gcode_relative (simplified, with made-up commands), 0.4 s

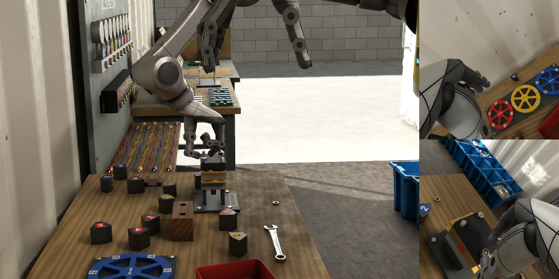R 569 -192 980, 0 1 -100, -90 -44 -1, 9, tips 17 32 123, 18 69 124, 7 47 80, -11 43 71. L 499 343 1265, 0 0 -100, -100 0 0, 104, tips 9 10 133, 25 -112 135, 6 -113 135, -11 -113 131. Base. Camera 570 1071 1349, -1 -97 -25, -100 2 -2

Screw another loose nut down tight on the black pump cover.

T1 G91 G1 X-0.9 Y-0.5 Z-4.6 A0.1 B-0.3 C41.8 S9.5
T2 G91 G1 X-0.3 Y0.3 Z0.1
